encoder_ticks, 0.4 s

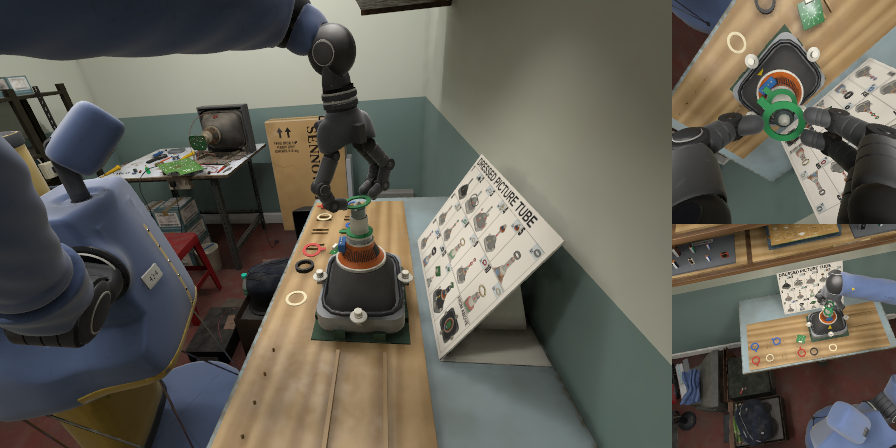R joints 158 31 -130 104 -80 48 123, 666 -234 262, 10 -2 -100, 91 42 8, 44, tips 0 -35 159, 15 32 160, -15 32 160. Torso joints 329. Base. Camera 546 -788 522, 12 87 -48, 98 -18 -8
3842,2399,571,3229,1138,2590,3450,44,0,-35,159,15,32,160,-15,32,160,329,0,0,2048

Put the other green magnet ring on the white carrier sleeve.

3837,2375,518,3215,1165,2649,3432,30,0,-29,157,15,27,158,-15,27,158,330,0,0,2048
